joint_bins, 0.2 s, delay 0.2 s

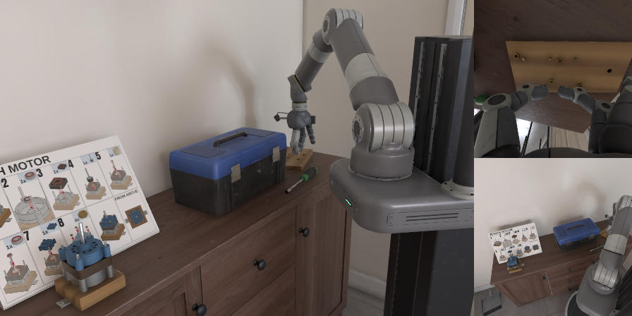R joints 90 48 7 79 -24 62 20, 112 -650 53, 0 0 -100, -46 -89 0, 16, tips 0 -21 158, 30 124 157, 0 19 160, -30 124 158. Torso joints 723. Base. Camera 473 915 555, -7 -95 -31, -100 8 -3

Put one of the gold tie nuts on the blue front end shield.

127 133 128 129 130 121 129 27 128 128 128 128 128 128 128 128 128 128 128 128 128 128 128 128
